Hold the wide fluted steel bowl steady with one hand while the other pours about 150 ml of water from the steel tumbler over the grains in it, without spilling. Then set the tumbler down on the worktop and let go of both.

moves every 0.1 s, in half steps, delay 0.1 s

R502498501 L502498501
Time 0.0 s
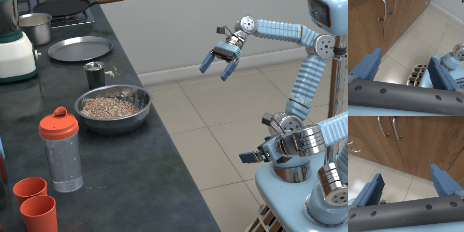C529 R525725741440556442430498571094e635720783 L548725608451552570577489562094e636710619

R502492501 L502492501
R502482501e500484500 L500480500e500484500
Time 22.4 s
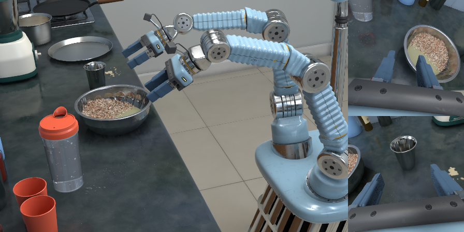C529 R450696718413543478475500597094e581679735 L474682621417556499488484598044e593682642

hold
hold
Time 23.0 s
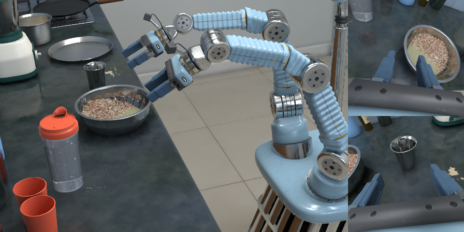C529 R450696718413543478475500597094e581679734 L474682621417556499488484598044e593682642

hold
hold
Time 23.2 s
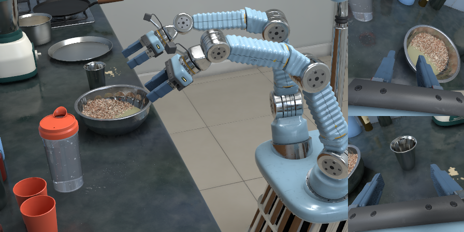C529 R450696718413543478475500597094e581679734 L474682621417556499488484598044e593682642

hold
hold
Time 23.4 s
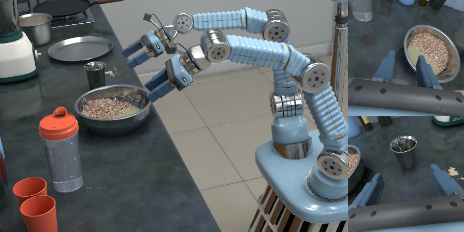C529 R450696718413543478475500597094e581679734 L474682621417556499488484598044e593682642

done
